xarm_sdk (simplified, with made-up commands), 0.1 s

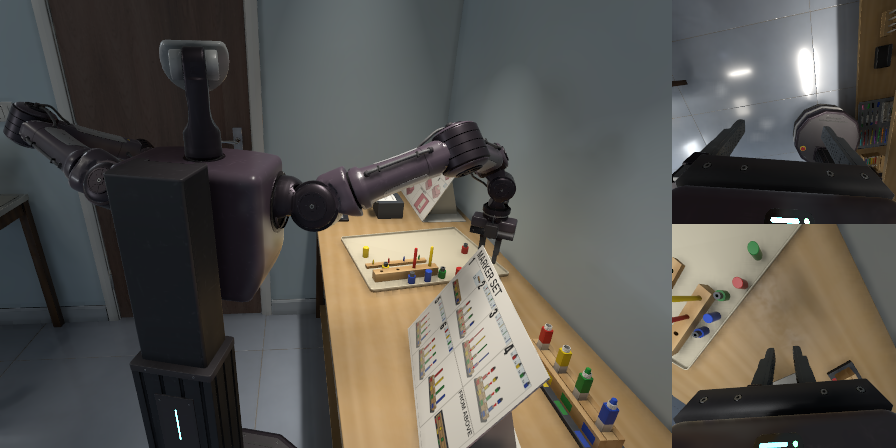R 380 -643 156, -1 0 -100, -30 -95 0, 25. L 405 380 94, 0 0 -100, 0 -100 0, 110. Base. Camera -693 -390 706, 90 15 -41, 17 -98 2
right.set_servo_cartesian([379.5, -643.4, 156.1, 179.7, 0.4, -17.7])
right.set_gripper_position(191)
left.set_servo_cartesian([404.7, 380.1, 93.6, -180.0, 0.1, 0.0])
left.set_gripper_position(850)
base.move(0.0, 0.0, 0.0)

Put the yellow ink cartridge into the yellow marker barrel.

right.set_servo_cartesian([419.3, -605.6, 157.3, 180.1, -0.1, -18.2])
left.set_servo_cartesian([404.8, 380.1, 93.5, -180.0, 0.1, 0.0])
